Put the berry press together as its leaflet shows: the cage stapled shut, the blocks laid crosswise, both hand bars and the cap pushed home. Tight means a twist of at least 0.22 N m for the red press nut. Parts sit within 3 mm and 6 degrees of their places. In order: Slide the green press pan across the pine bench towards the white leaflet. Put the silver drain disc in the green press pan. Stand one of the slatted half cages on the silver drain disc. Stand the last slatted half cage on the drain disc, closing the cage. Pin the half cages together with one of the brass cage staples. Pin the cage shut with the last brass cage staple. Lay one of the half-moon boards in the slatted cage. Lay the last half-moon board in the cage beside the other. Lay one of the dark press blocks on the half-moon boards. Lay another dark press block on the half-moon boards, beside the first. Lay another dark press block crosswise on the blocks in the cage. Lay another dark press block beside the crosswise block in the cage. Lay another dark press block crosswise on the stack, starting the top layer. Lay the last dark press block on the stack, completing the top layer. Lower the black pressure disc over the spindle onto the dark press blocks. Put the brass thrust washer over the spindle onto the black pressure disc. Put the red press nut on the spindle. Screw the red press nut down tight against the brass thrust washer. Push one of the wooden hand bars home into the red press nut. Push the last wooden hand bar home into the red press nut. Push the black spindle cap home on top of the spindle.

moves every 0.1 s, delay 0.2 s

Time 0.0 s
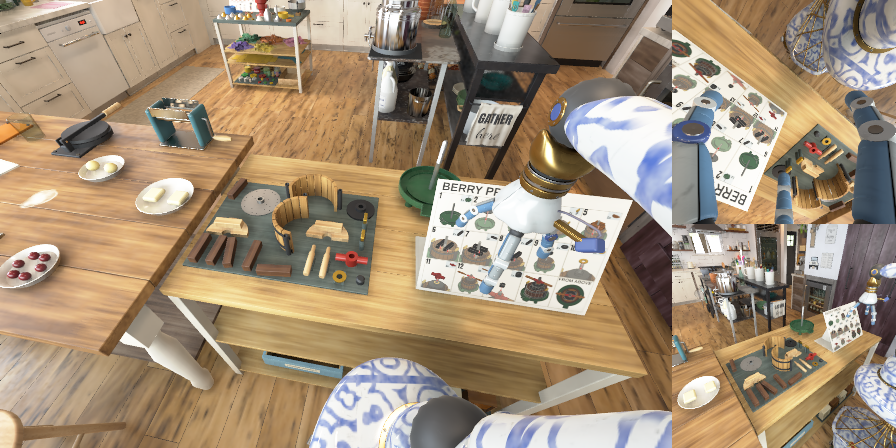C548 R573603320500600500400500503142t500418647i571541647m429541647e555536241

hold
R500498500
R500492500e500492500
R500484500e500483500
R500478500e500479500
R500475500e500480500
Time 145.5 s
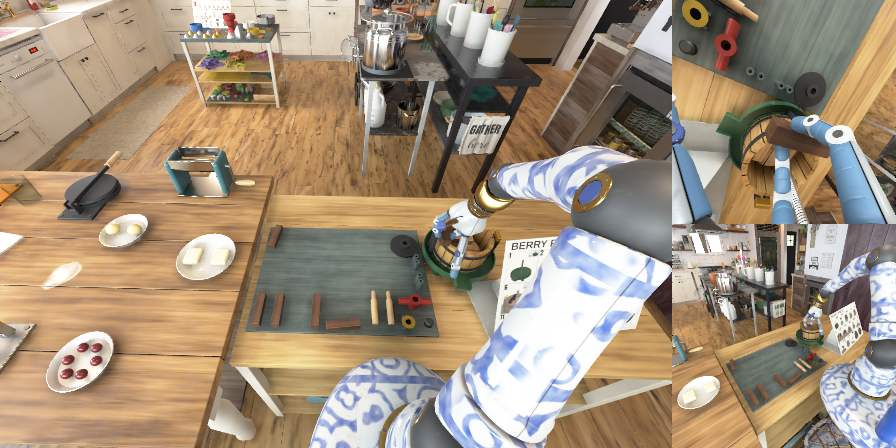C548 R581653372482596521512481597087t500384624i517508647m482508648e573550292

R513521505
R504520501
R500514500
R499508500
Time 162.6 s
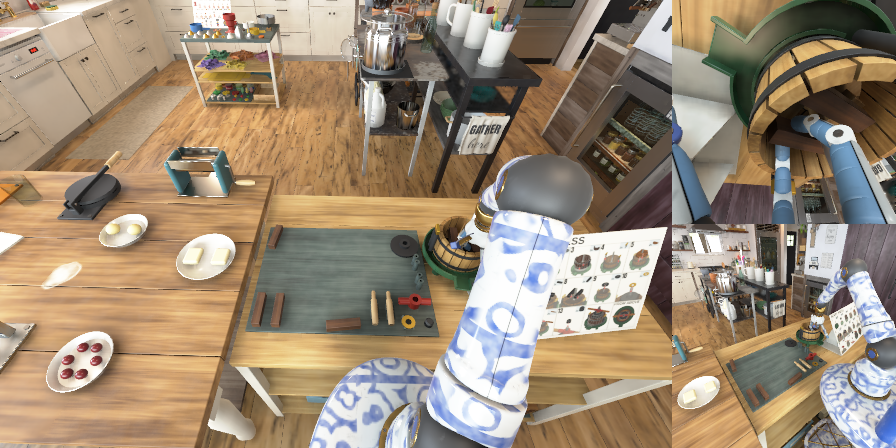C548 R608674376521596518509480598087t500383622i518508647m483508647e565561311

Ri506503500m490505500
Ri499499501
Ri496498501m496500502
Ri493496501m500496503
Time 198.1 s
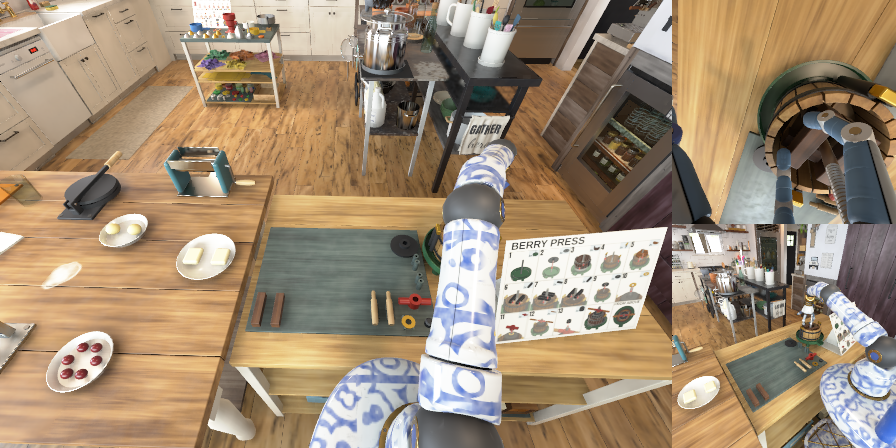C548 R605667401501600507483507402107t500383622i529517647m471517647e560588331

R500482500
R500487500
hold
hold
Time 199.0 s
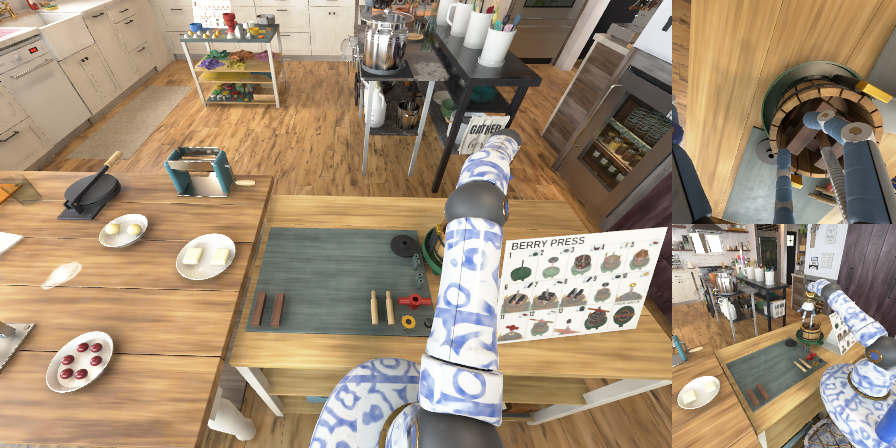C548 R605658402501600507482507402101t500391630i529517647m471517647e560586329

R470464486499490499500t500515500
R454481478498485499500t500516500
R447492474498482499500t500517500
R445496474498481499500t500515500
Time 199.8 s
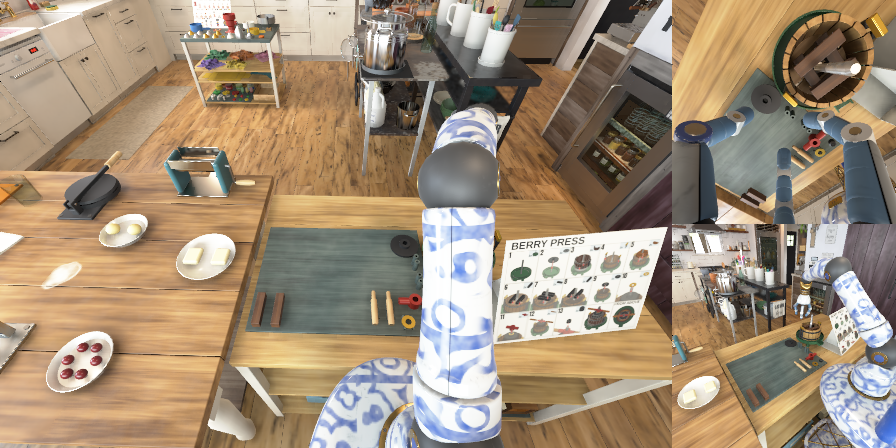C548 R574639387501600506519506402058t500455647i529517647m472517646e538557313

R445497474498481499500t500501500i499500500m499500500
R445497474498481499500t500503499i498499499m502499499
R445498474498481500500t500502500i505503501m496503501
R445498474498481500500
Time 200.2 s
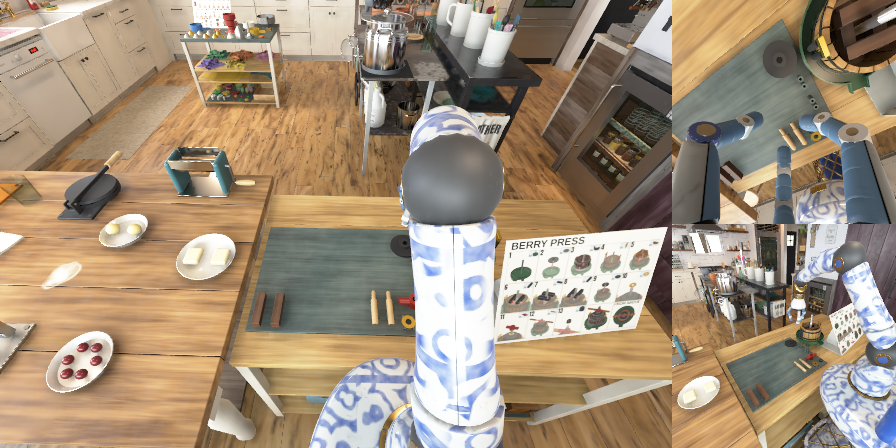C548 R550638376501600505546504411045t500465646i524514646m476514645e529547299

R446497474498482500500t500500501
R445497474498482500500
R446497474498481500500
R446498474499481500500
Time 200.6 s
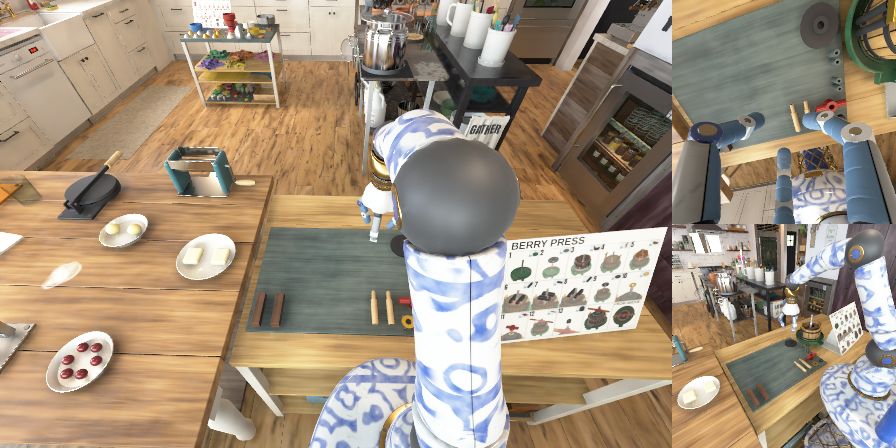C548 R526637364501600504570502428050t500466646i528517646m472516646e525542287

R446497474499482500500
R446497473498482500500
R446497474498481501500
R446497474499481501500
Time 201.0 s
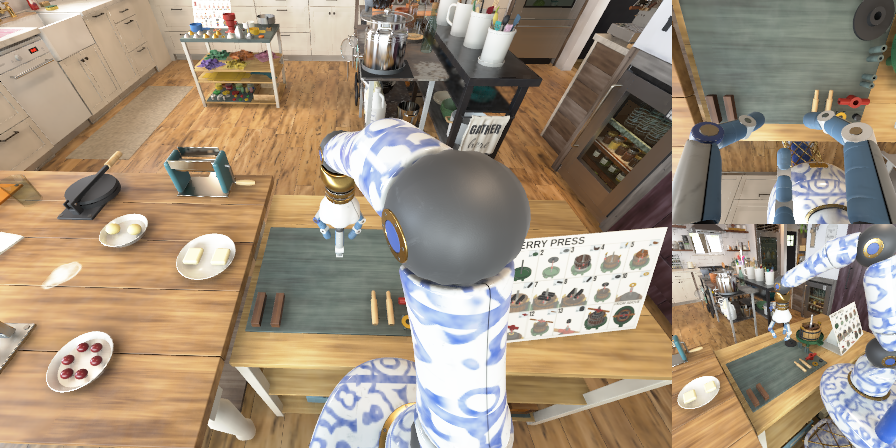C548 R502636353501600502587500451050t500466647i529517646m472516646e522539280

R446497473499482501500
R448501474499482501500
R456517479499485501500
R468535484499489500500
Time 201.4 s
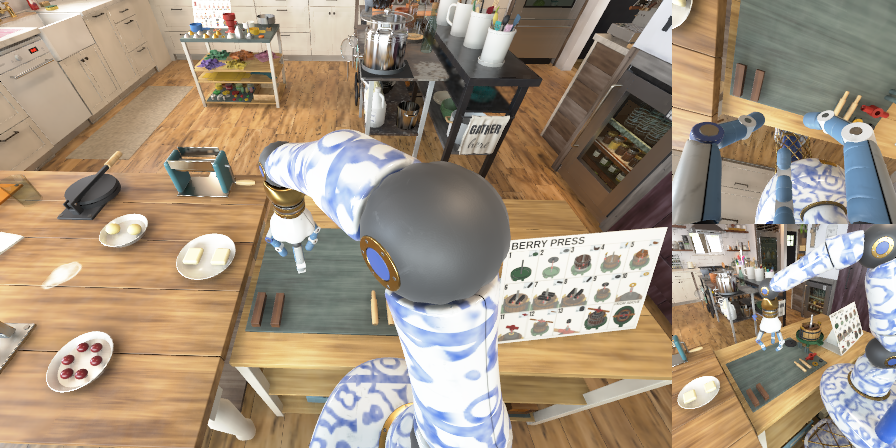C548 R478634341500600501598500478050t500466647i529517646m472516646e517540277

R483548491499494500500
R495557497
R501560500
R502559501
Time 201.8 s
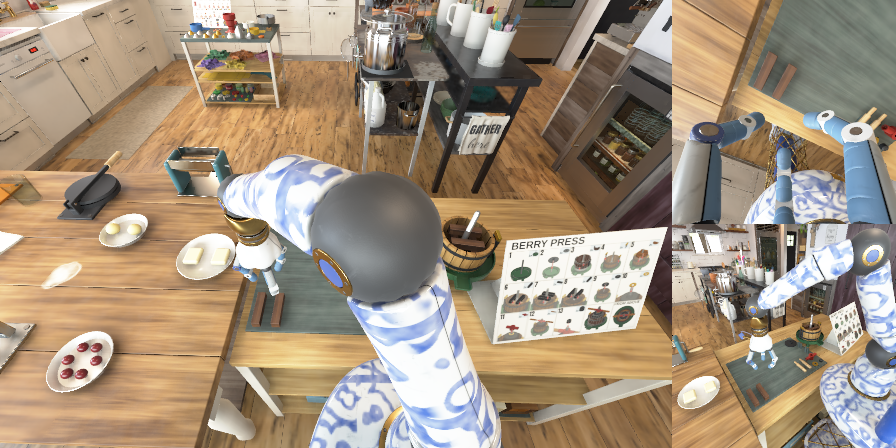C548 R463648334501600500600499496050t500466647i529517646m472516646e508544280

R502549501
R503537500501500501500
R503525500
R502516500
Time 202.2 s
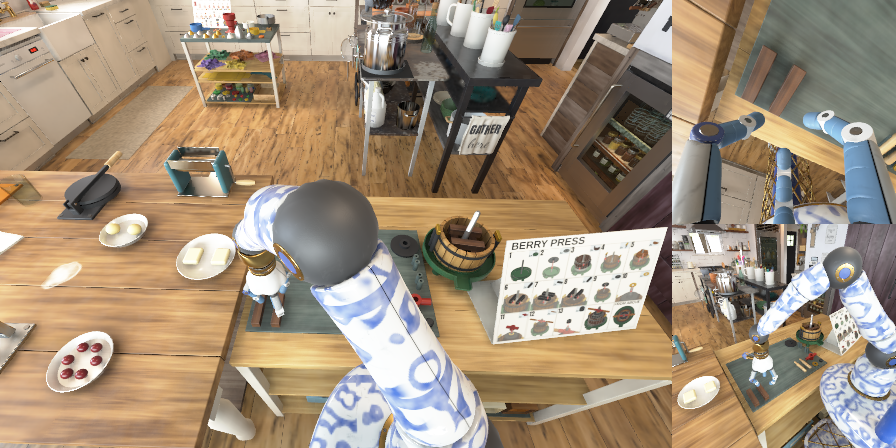C548 R463672333501600499600499496050t500466647i529517646m472517646e499553289

R500509500
R500505500
hold
hold
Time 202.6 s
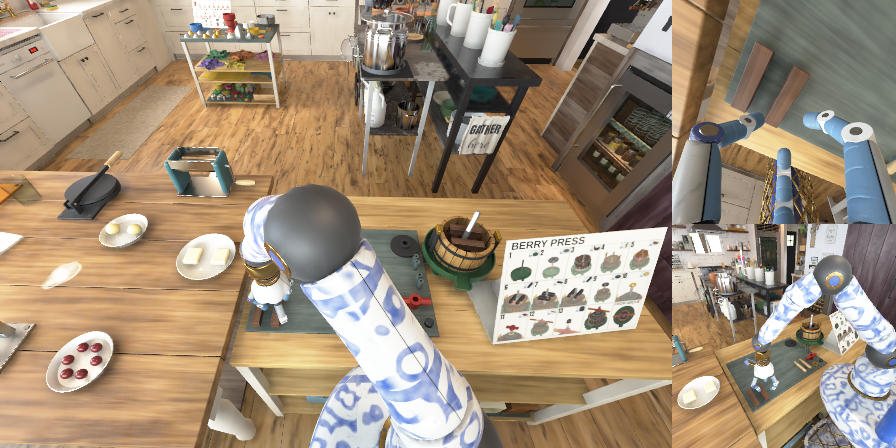C548 R463681333500600500600500496050t500466647i529517646m472517646e496556292

hold
R500506500
R500513500
R500520501
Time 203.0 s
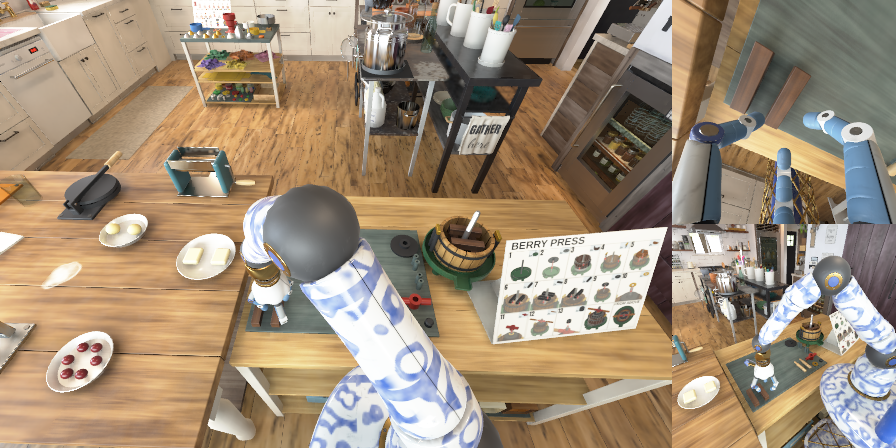C548 R463681334500600500600500496050t500466647i529517646m472517646e496557292

R500525501
R501522500
R501514500
R500507500
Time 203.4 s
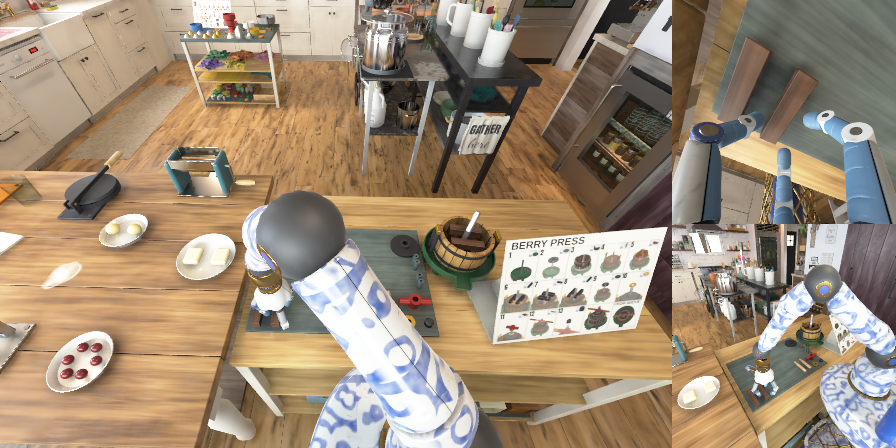C548 R463691334500600500600500496050t500466647i529517646m472517646e492562295

hold
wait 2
Rt500505500i496498500m503498500
hold
Rt500506500i496497500m503498500
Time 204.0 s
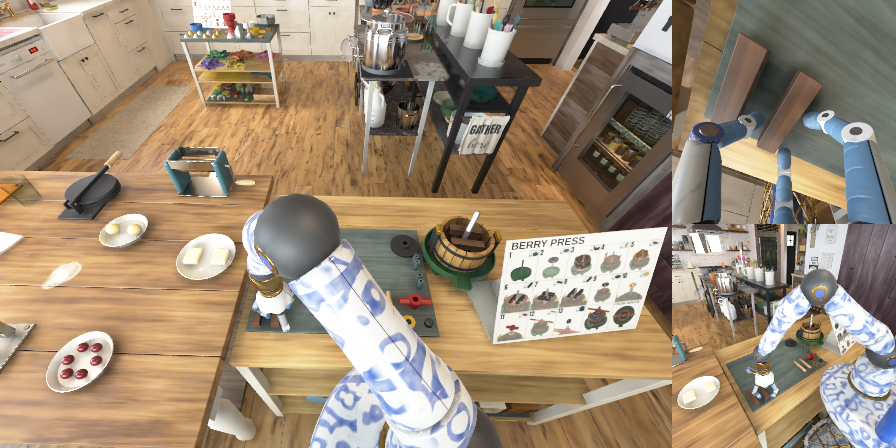C548 R463694334500600500600500496050t500466647i529517646m472517646e491564297

Rt500505500i496497500m503498500
Rt500506500i496497500m503498500
Rt500506500i496498500m503498501
Rt500501499i496498500m503498500
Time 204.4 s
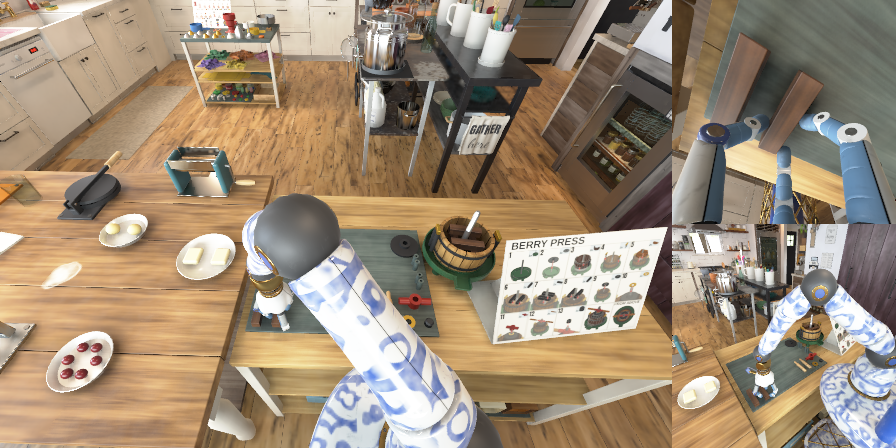C548 R463694334500600500600500496040t500473647i524514646m475514646e491564297

Rt500500499i501500500m504497500
Ri501500500m505497500
Rm505497500
Rt500501500m505497500
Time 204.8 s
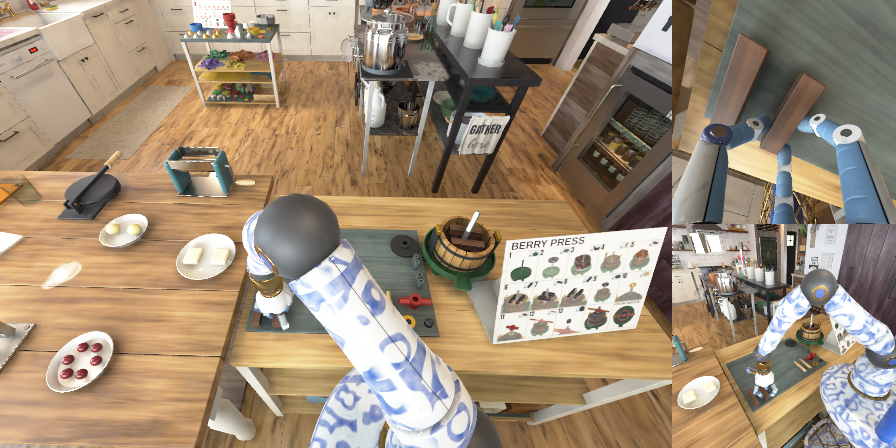C548 R463694334500600500600500496034t500475647i521513647m478513647e491564297

Rt500512496i486492494m513491493
Rt500523489i473484484m525484483
Rt500531482i466479475m531480474
R501494500t500532481i478482482m522480480
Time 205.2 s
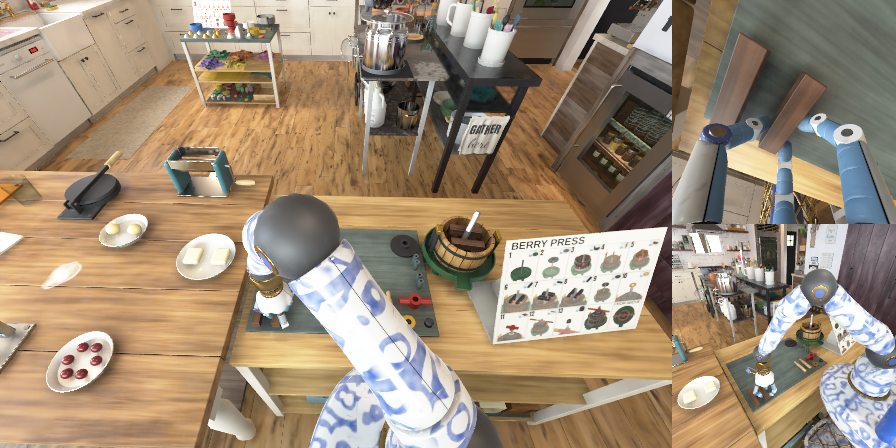C548 R463694334500600500600500496029t500475647i520512646m484511647e491564297

R501485500t500534480i485480487m516478484
R510478503t500531482i480481482m521480480
R526475508500501500500t500531483
R540475513
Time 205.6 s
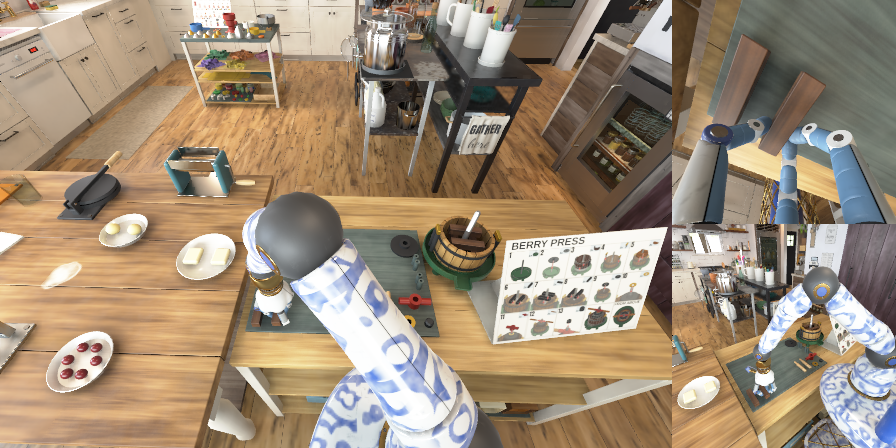C548 R463691334500600500600500496015t500477646i506511641m495511641e492562296

R546477515500501500500
R549479515
R550479515500501500500
R550479516499502499500
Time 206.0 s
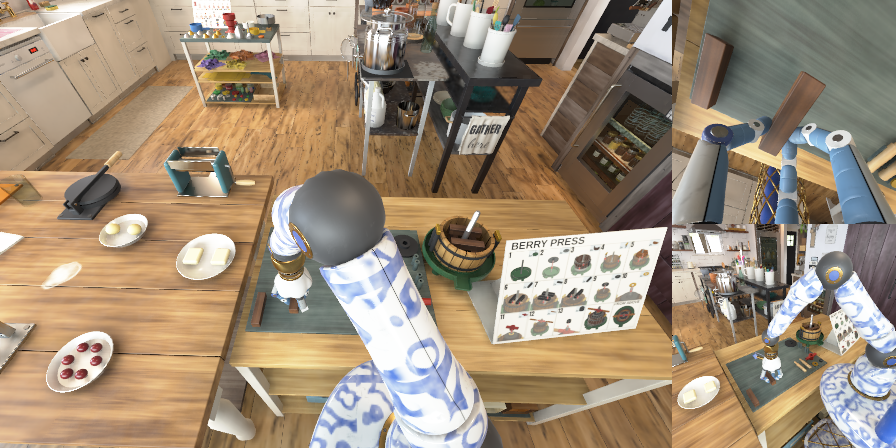C548 R479680339499600500600501494015t500477646i506511641m495511642e504553295

R549479515499502499500
R549479516
R549479515500501499500
R550479515
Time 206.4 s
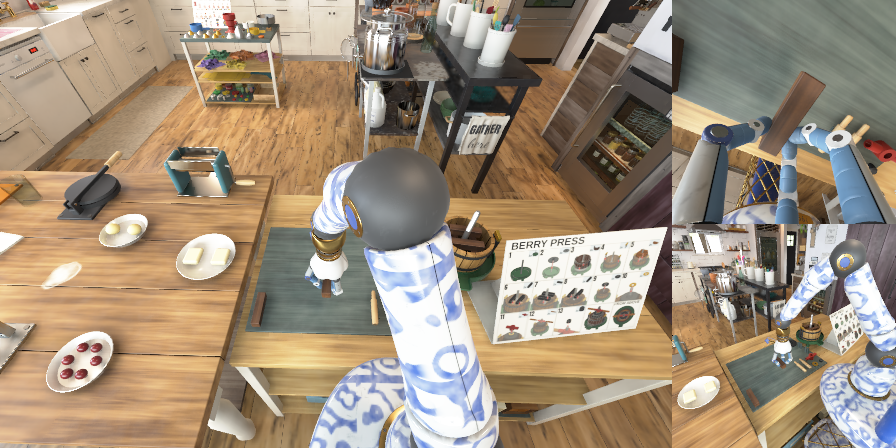C548 R501671345499600500600501492015t500477646i506511641m495511642e517547294

R549479516500502499500
R549479516
R550480515500501500500
R550480516500501500500
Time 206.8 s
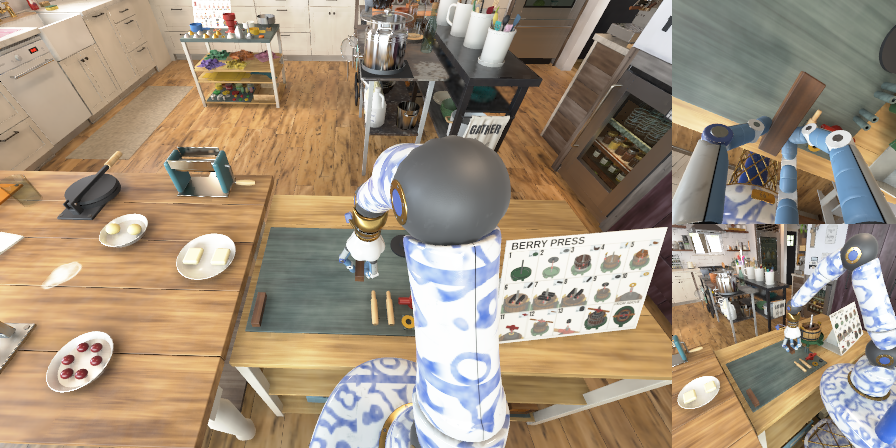C548 R523661352499600500600501490015t500477646i506511641m495511642e527543292

R550479516500502499500
R549479515
R549479515500501499500
R549480515
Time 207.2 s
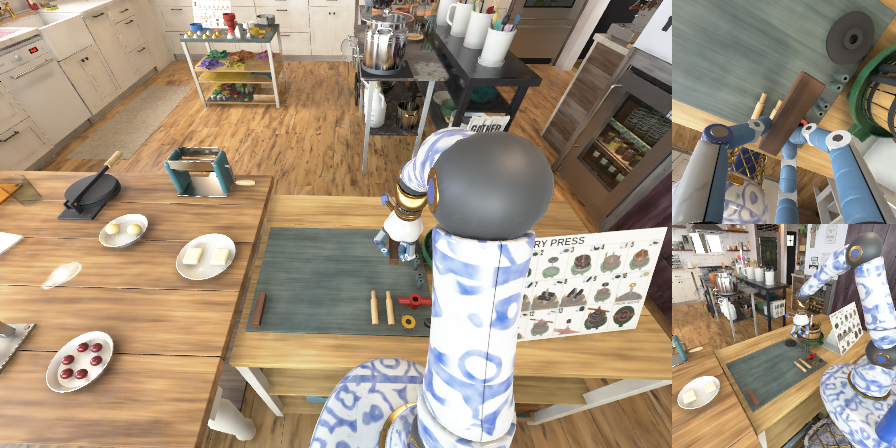C548 R545652359499600500599501488015t500477646i506511641m495511642e535543293

R549480515500501500500
R549479515500502500500
R549479515500502499500
R549480516
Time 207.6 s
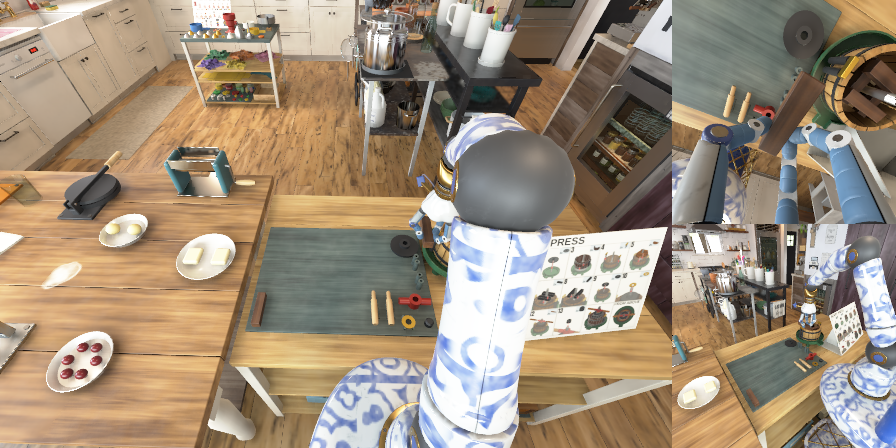C548 R567643365499600500599501487015t500477646i506511641m495511642e542545296

R549480516500501499500
R550480515
R550480515501501500500
R545491514501502500500
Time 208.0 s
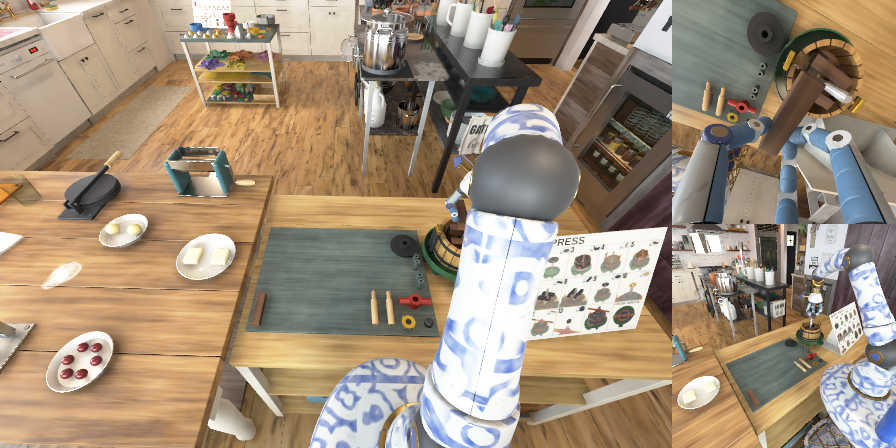C548 R589634372500600499599500485015t500477646i506511641m495511642e550550304

R538512512
R526532509
R511547504
R501548500
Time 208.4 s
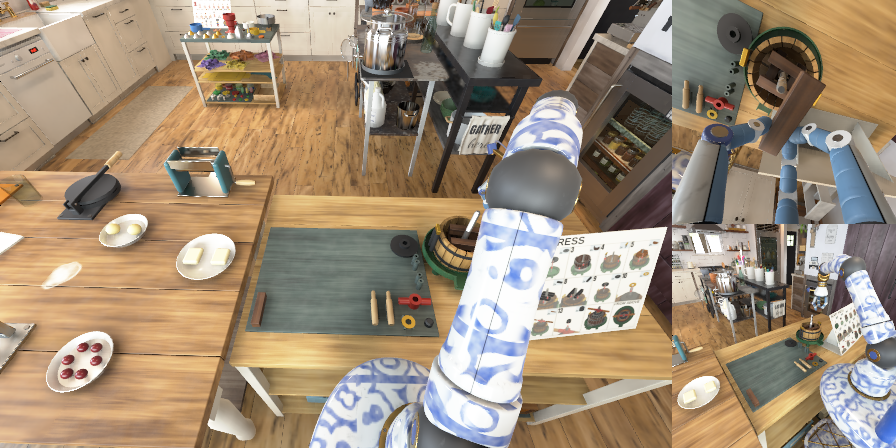C548 R608631378499600499598501483015t500477646i506511641m495511642e562560312

R498540499500500499500
R499529500
R499519500
R499511500
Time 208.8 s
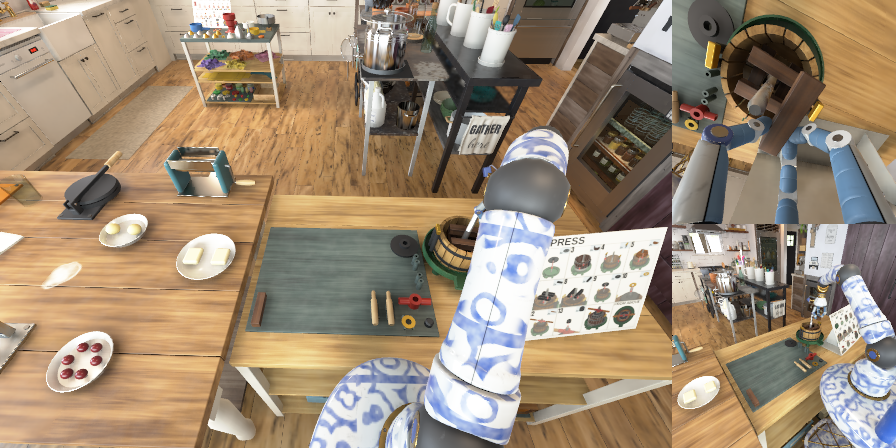C548 R611650378499600499598500483015t500477646i506511641m495511642e564566316

R500506499
R500503500
hold
hold
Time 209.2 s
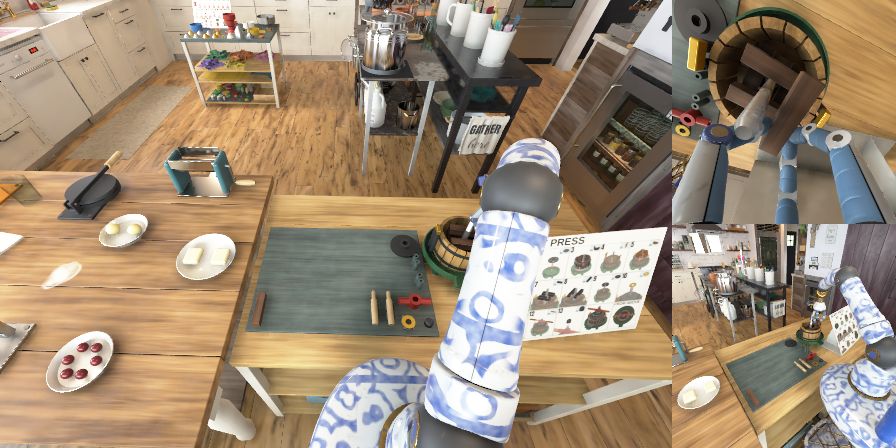C548 R611656378500600499598500483015t500477646i506511641m495511642e564568318

hold
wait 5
R499503500
R498508500
R498512501
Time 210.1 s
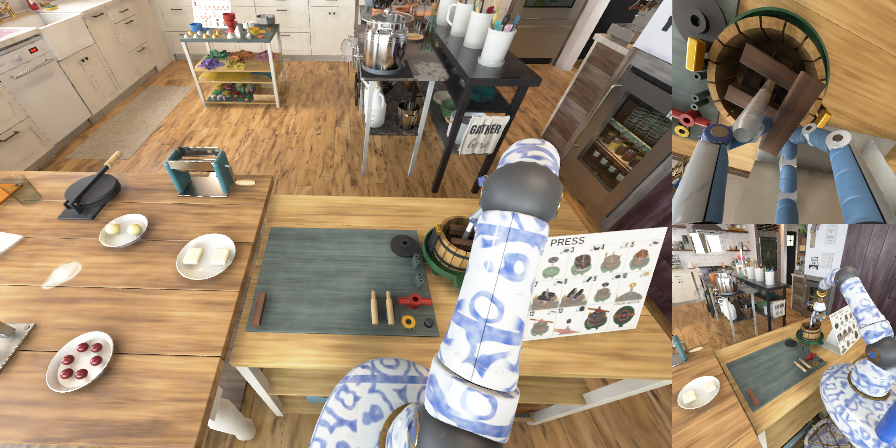C548 R611657379500600499598500483015t500477646i506511641m495511642e564568318

R498514501
R498512501501501501500
R499509500
R500504499500500500500
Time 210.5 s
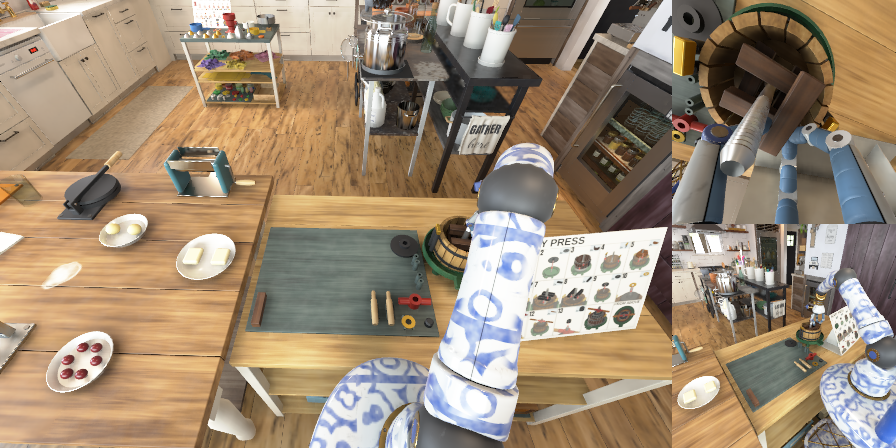C548 R610662379500600499598500482015t500477646i506511641m495511642e564569319

hold
R500500500
R500500500
Rt500524488i484486487m517486486
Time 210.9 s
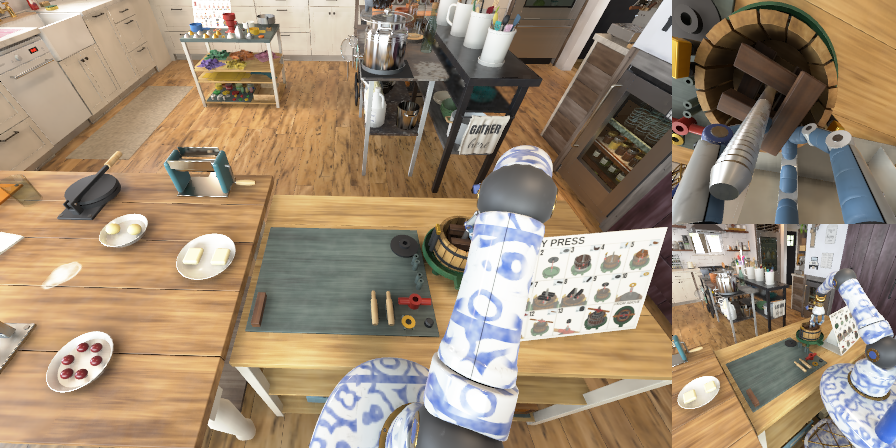C548 R610664379499600500598501482015t500477646i506511641m495511642e565570319

Rt500508497i494495496m506494496
Rt500499500i501500500m499500500
Rt500499500m499500500
Rt500499500i501501500m499501500
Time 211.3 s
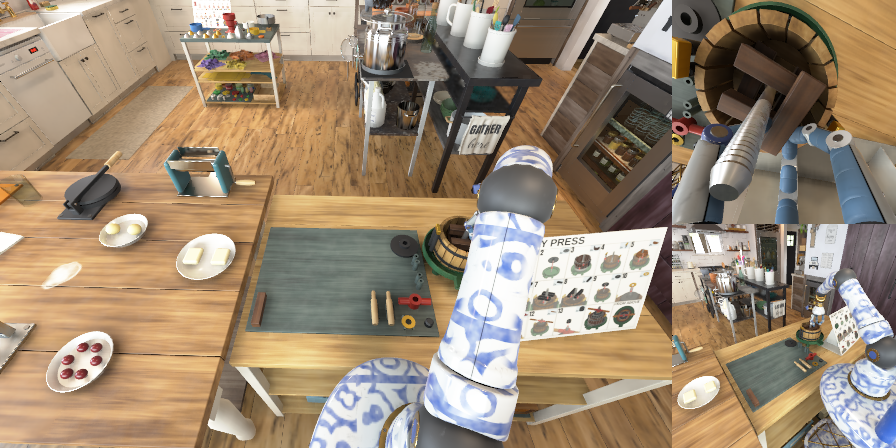C548 R610664379499600500598501482016t500476646i506511641m495511642e565570319

Rt500499500i502501500m499501500
Rt500495499i507503501m493503501
Rt500489500i515505504m484506503
Rt500492500i517504504m482504503
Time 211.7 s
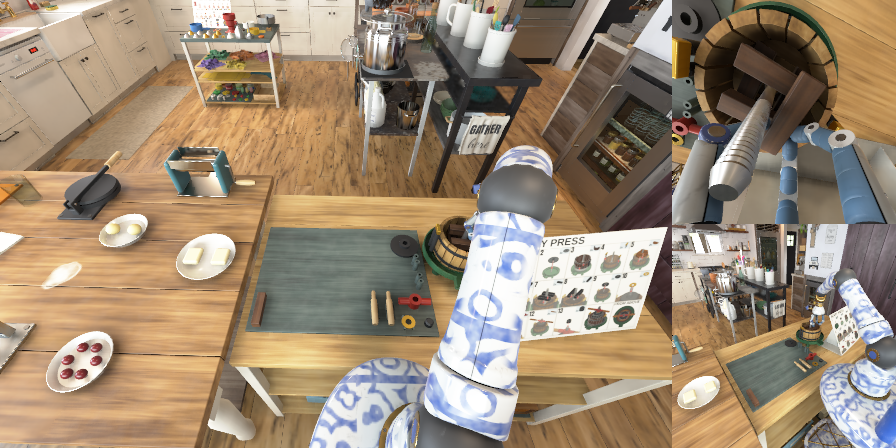C548 R610664379499600500598501482022t500473647i508513642m493513642e565570319

Rt500497500i513502503m486502502
Rt500502500i508501501m492500501
Ri504500501m496500501
hold
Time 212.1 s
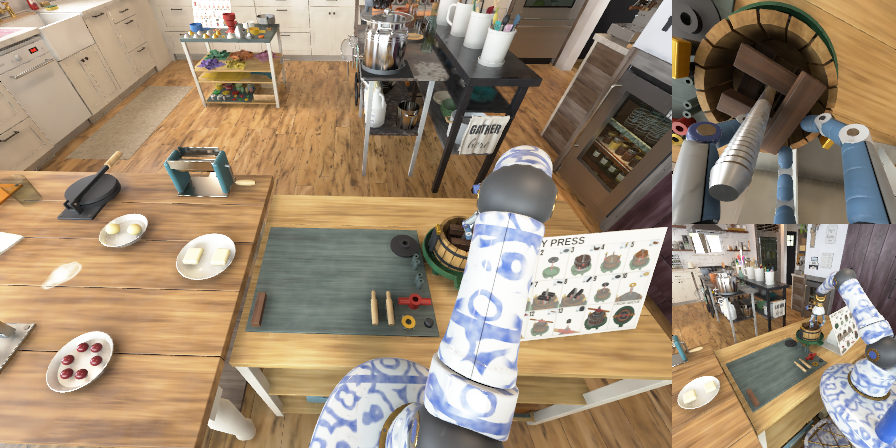C548 R610664379499600500598501482047t500465646i525516646m475516645e565570319

hold
Ri501500500
Rm499500500
R500498500
R500493500
R500486500
R500472500
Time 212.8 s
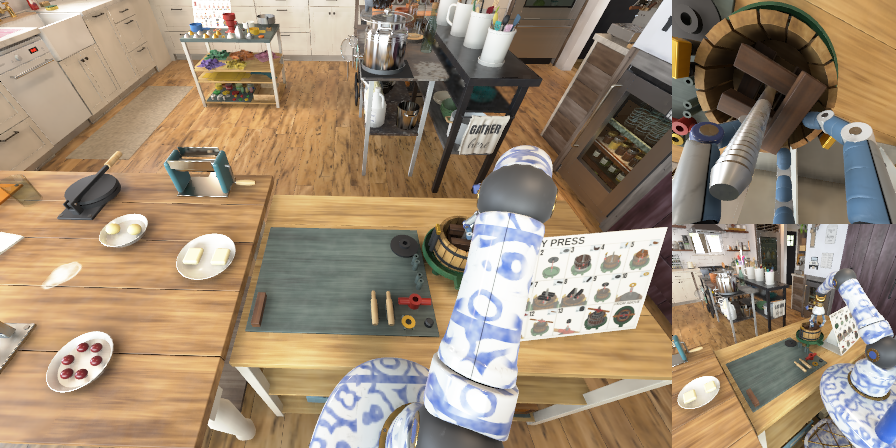C548 R610664379499600500598501482050t500467646i529516646m472516646e565570319

R500457500
R500447500
R498444500500498500500
R485453497499491500500
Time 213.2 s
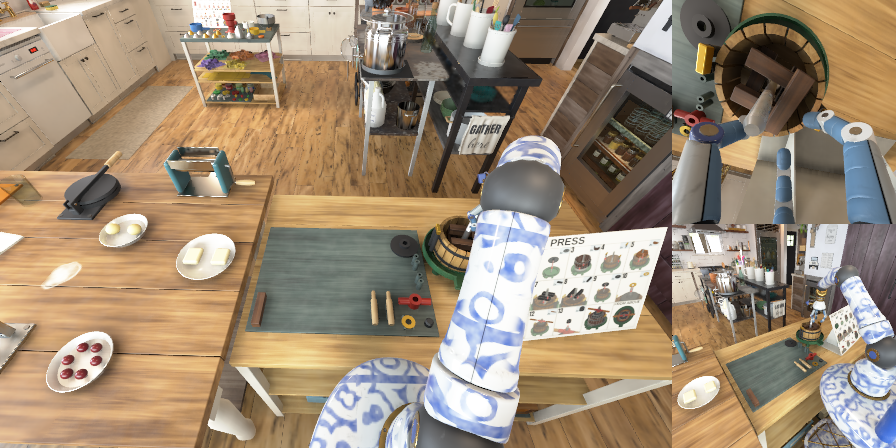C548 R610651379499600500598501482050t500467646i529516646m471516646e564566316

R470467493499483500500
R456489491500475500500
R447508490500470500500
R445516489499469500500
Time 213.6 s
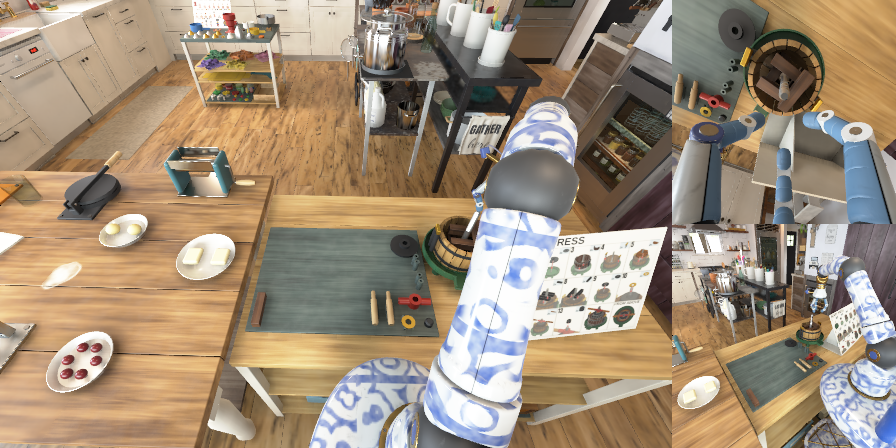C548 R604631378500600500600500496050t500467646i529516646m471516646e559558310

R444517488499469500500
R444518488499469501500
R444518488499469501500
R445518489499468500500
